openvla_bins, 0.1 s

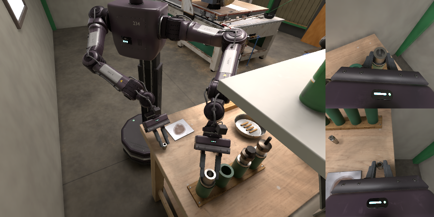R 7 154 751, 38 93 -1, -85 34 -40, 21. L 153 216 554, -13 98 -17, -99 -12 9, 35. Camera 1542, 2 -73 -68

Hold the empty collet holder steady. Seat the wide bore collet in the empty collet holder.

128 128 128 128 128 128 20 128 127 128 128 128 128 34
